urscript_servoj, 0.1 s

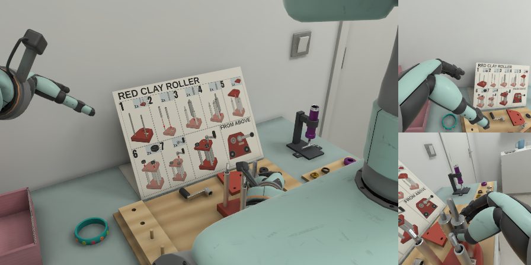R joints 0 2 -28 124 -27 -106 159, 420 -215 120, 87 -4 -50, -4 -100 0, 20, tips 13 22 105, 18 54 106, 3 55 106. L joints 44 40 4 129 97 -110 118, 450 147 393, 14 -81 -57, -99 -17 0, 81, tips 13 10 103, 18 -89 104, 3 -90 105. Torso joints 321. Base. Camera -91 240 614, 76 -45 -48, -51 -86 0
servoj([-0.0037, 0.0330, -0.4944, 2.1695, -0.4758, -1.8433, 2.7776]) # right
rq_move(191) # right
set_thumb([0.013, 0.022, 0.105]) # right
set_index([0.018, 0.054, 0.106]) # right
set_middle([0.003, 0.055, 0.106]) # right
servoj([0.7745, 0.7023, 0.0663, 2.2462, 1.6919, -1.9131, 2.0566]) # left
rq_move(0) # left
set_thumb([0.013, 0.010, 0.103]) # left
set_index([0.018, -0.089, 0.104]) # left
set_middle([0.003, -0.090, 0.105]) # left
set_torso([0.321])
set_base([0.000, 0.000, 0.0000])

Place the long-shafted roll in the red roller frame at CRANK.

servoj([-0.0031, 0.0325, -0.4937, 2.1703, -0.4751, -1.8438, 2.7765]) # right
rq_move(186) # right
set_thumb([0.013, 0.021, 0.104]) # right
set_index([0.018, 0.054, 0.105]) # right
set_middle([0.003, 0.057, 0.106]) # right
set_middle([0.003, -0.089, 0.105]) # left
